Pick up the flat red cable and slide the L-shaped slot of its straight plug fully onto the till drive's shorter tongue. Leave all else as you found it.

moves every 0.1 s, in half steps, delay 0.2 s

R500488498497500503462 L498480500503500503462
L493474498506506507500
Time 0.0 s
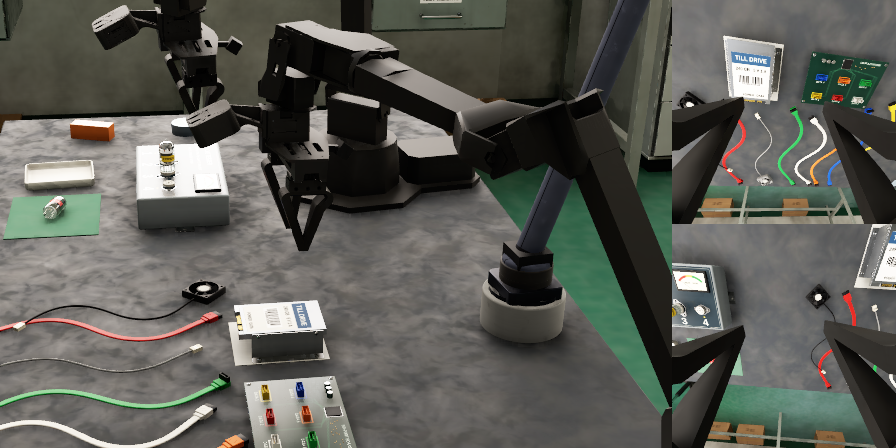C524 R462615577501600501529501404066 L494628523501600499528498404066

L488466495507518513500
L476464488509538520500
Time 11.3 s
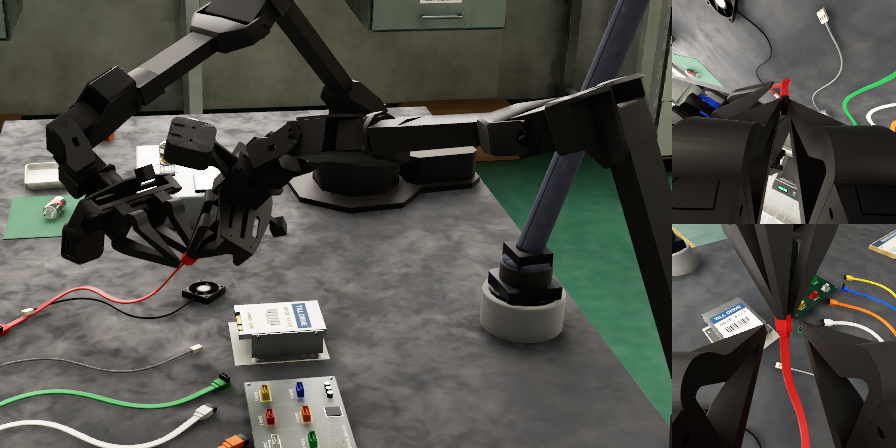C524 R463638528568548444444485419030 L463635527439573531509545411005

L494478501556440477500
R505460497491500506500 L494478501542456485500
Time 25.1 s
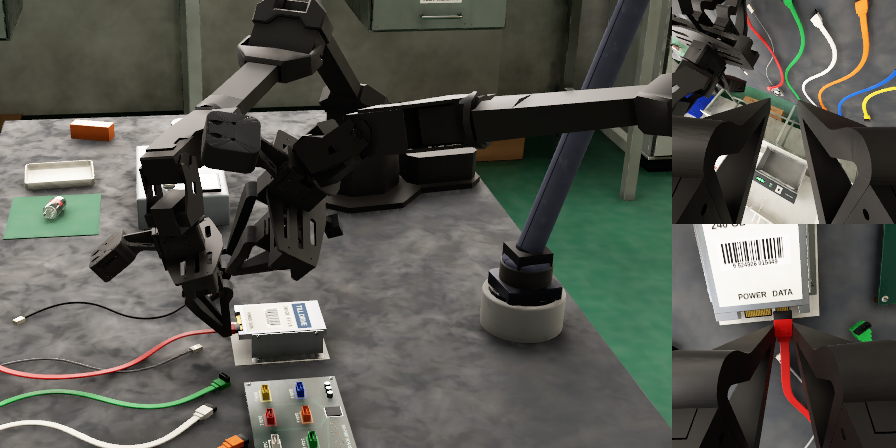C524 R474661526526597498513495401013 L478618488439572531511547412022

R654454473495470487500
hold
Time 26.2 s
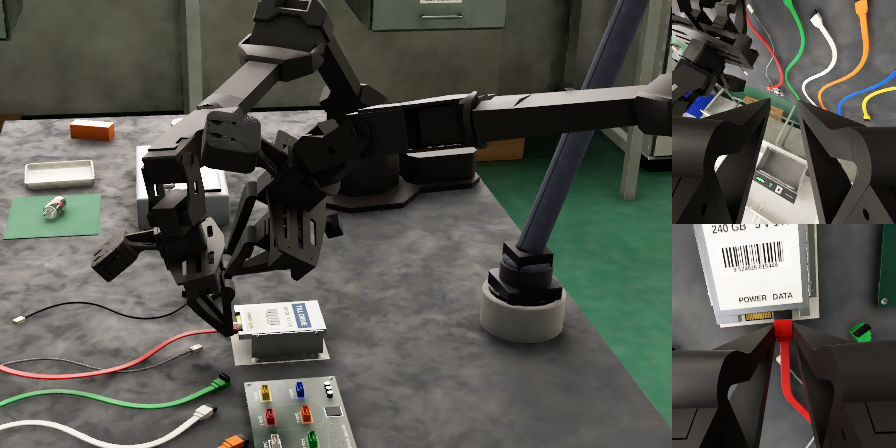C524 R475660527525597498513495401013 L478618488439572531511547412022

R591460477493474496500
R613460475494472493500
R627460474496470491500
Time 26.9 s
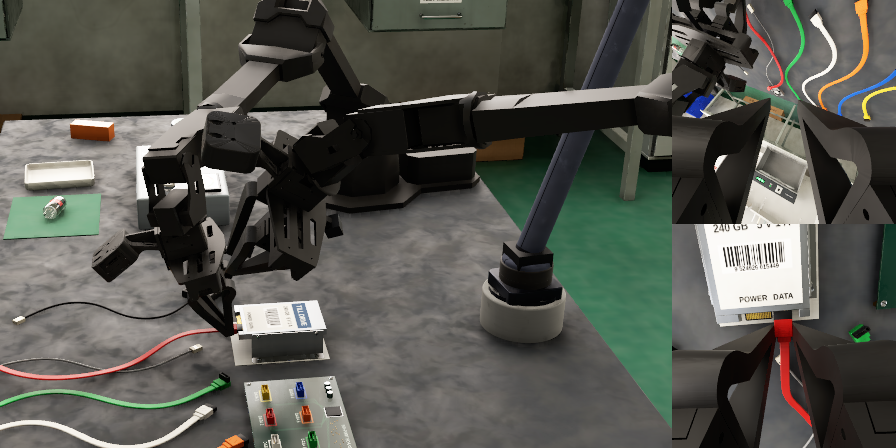C524 R475660526525597498514494401013 L478618488439572531511547412022

R529466482494490501500
R495470487493496506500
R473476490494498508500
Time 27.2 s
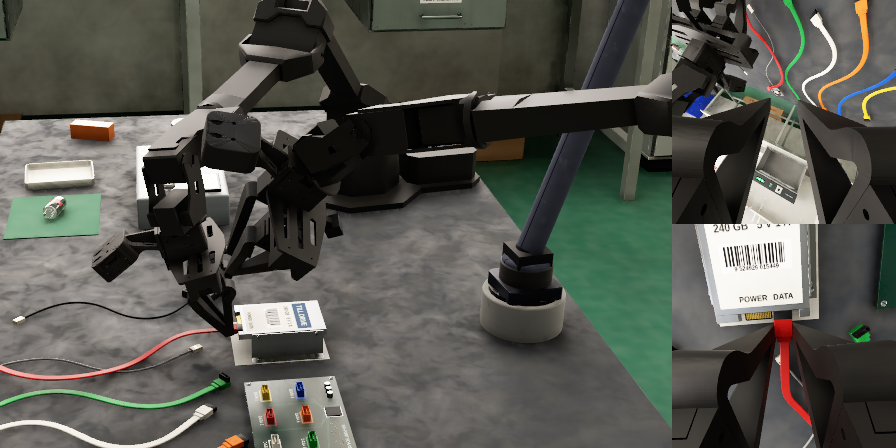C524 R475660526525597498514494401013 L478618488439572531511547412022

R467476492
R469476491493504506500
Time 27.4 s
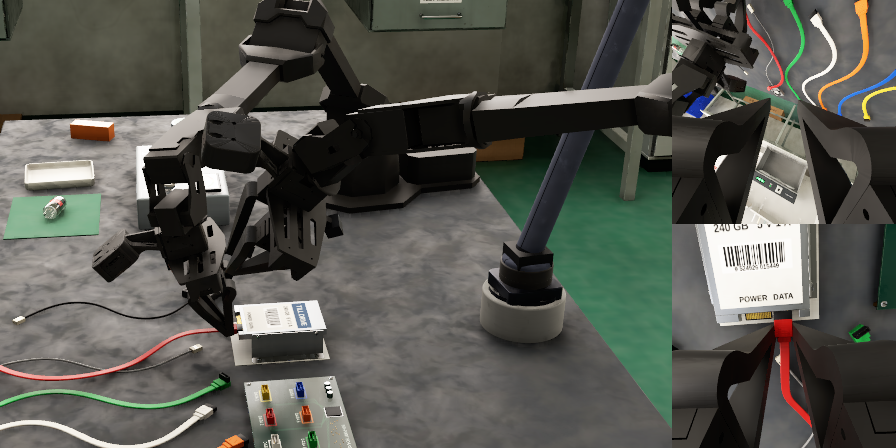C524 R475660526525597499515495401013 L478618488439572531511547412022

R481474490493504504500
R491472490492504502500
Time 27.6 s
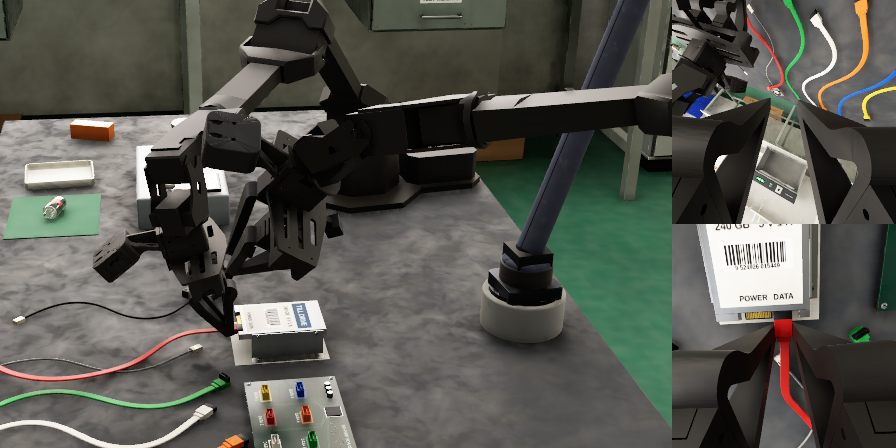C524 R475660526524597500517495402013 L478618488439572531511547412022

R495470489
hold
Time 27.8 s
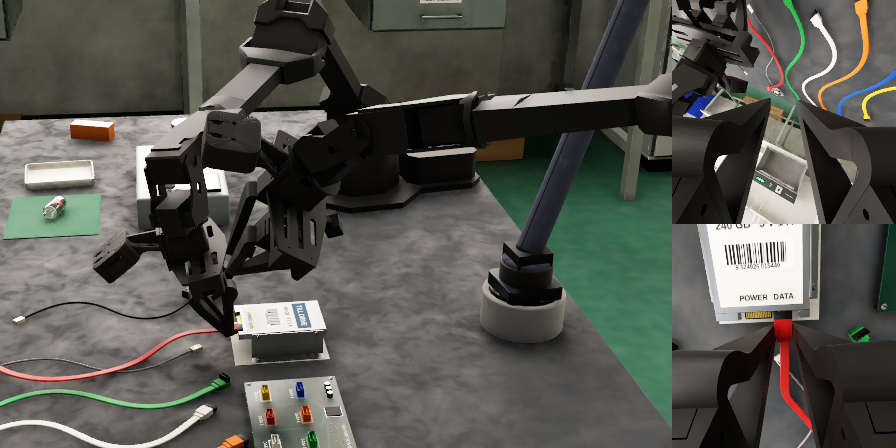C524 R475660526524597500518496402013 L478618488439572531511547412022

hold
R495470489492502502511
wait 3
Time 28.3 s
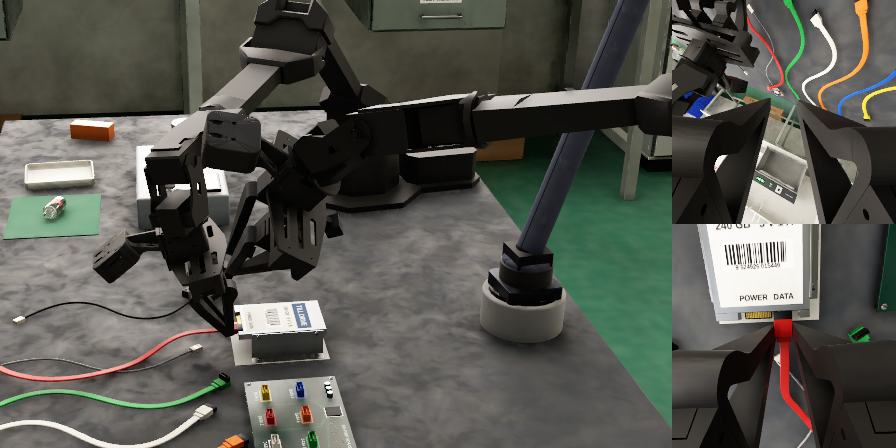C524 R475660526524597500518496402013 L478618488439572531511547412022

hold
hold
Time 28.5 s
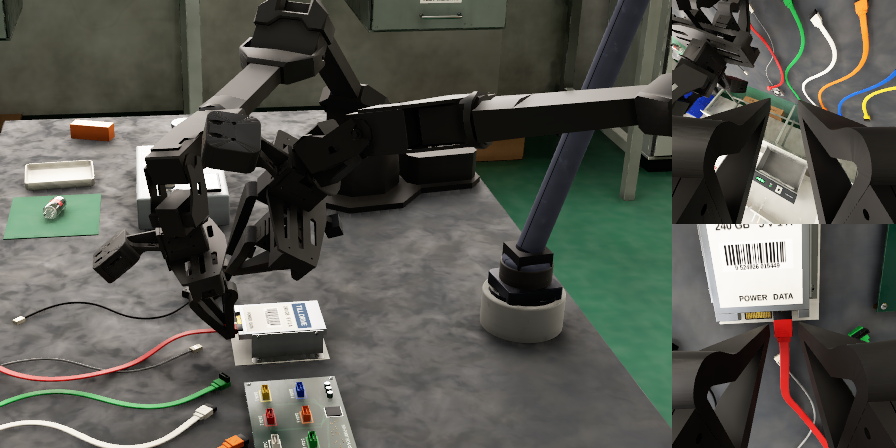C524 R475660526524597500517496402024 L478618488439572531511547412022

R493460487490502502500
R490442486489500505500
R486422485
R484406487
R483396490491500504516
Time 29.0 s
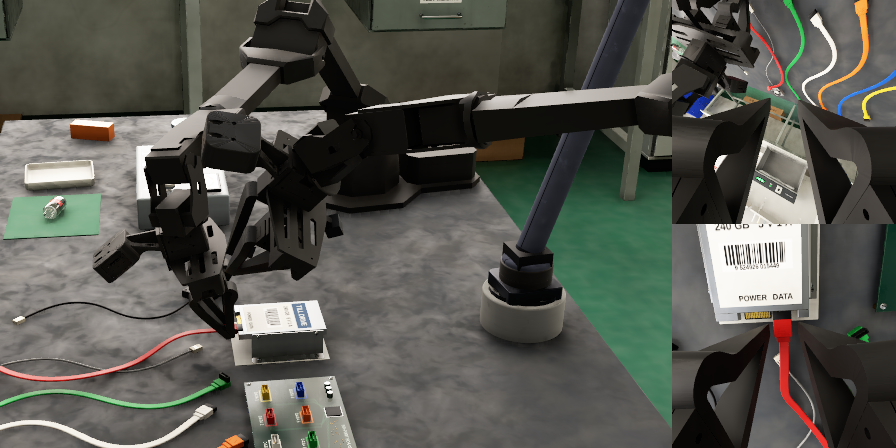C524 R475660526524597500517495402024 L478618488439572531511547412022

R482396494494500501500
R482392494
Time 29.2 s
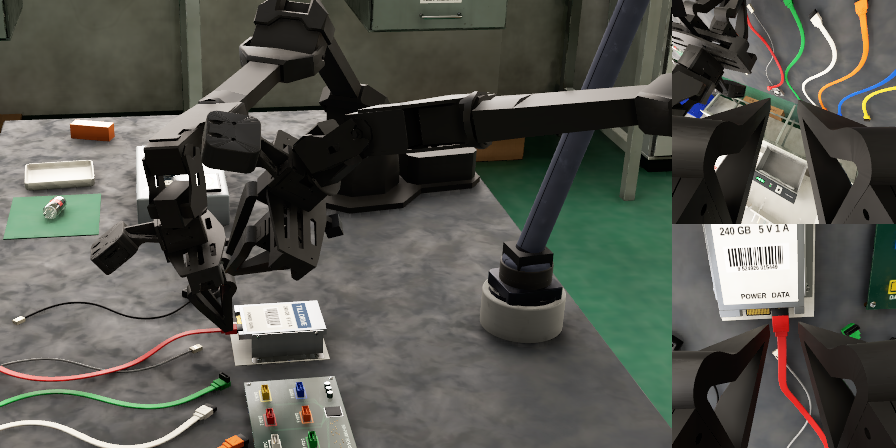C524 R474657526524597499518495402024 L478618488439572531511547412022

R483394496496500501500
R487412497
